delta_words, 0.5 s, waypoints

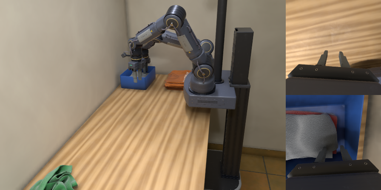R -14 723 2079, 2 100 9, 32 -9 94, 45. L -61 556 1454, 0 100 0, 56 0 83, 37. Base. Camera 809, -2 41 91, 100 5 0

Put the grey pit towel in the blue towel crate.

R down 13 away 1 tipaway 0 L right 0 B500500500
